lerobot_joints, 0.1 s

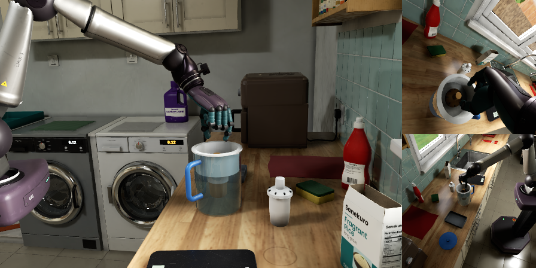R joints -1 28 17 88 131 -53 -98, 623 46 209, 0 1 -100, 75 -66 0, 25, tips 15 19 124, 15 75 125, 6 44 74, -10 40 66, -21 39 60. Torso joints 747. Base. Camera 488 -849 438, 10 97 -24, 99 -11 -4
{"j1.pos": -0.6, "j2.pos": 28.0, "j3.pos": 17.0, "j4.pos": 87.6, "j5.pos": 130.6, "j6.pos": -52.9, "j7.pos": -97.7, "grip.pos": 26, "thumb_x.pos": 15.4, "thumb_y.pos": 18.9, "thumb_z.pos": 124.2, "index_x.pos": 15.3, "index_y.pos": 75.0, "index_z.pos": 125.3, "middle_x.pos": 6.4, "middle_y.pos": 43.6, "middle_z.pos": 74.5, "ring_x.pos": -9.9, "ring_y.pos": 40.1, "ring_z.pos": 66.2, "little_x.pos": -21.0, "little_y.pos": 39.3, "little_z.pos": 60.0, "t1.pos": 747.1, "forward.pos": 0.0, "left.pos": 0.0, "turn_left.pos": 0.0}

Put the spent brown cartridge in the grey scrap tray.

{"j1.pos": -0.6, "j2.pos": 28.3, "j3.pos": 16.9, "j4.pos": 87.6, "j5.pos": 130.4, "j6.pos": -52.9, "j7.pos": -97.7, "grip.pos": 27, "thumb_x.pos": 15.5, "thumb_y.pos": 18.6, "thumb_z.pos": 124.3, "index_x.pos": 15.2, "index_y.pos": 75.2, "index_z.pos": 125.3, "middle_x.pos": 6.4, "middle_y.pos": 43.6, "middle_z.pos": 74.8, "ring_x.pos": -9.9, "ring_y.pos": 40.1, "ring_z.pos": 66.3, "little_x.pos": -20.7, "little_y.pos": 39.3, "little_z.pos": 60.0, "t1.pos": 747.1, "forward.pos": 0.0, "left.pos": 0.0, "turn_left.pos": 0.0}
